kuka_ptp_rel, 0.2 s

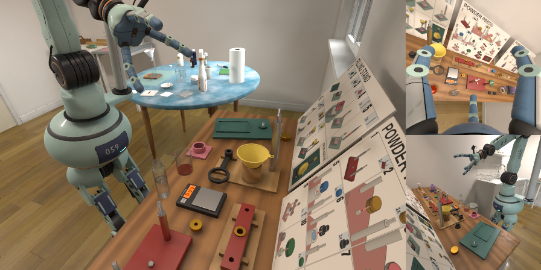R joints 7 -21 136 -17 -3 101, 455 -50 359, 86 -9 -50, -4 -99 11, 142, tips 0 -82 147, 71 41 147, -71 41 147. Torso joints 280. Base. Camera 804 -398 463, -50 68 -53, 83 56 -6

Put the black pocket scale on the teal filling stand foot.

PTP_REL {A1 0.19, A2 -0.30, A3 0.20, A4 -2.56, A5 -0.03, A6 2.52}
SET_base({forward 29.0, left -2.2, turn_left 0.24})
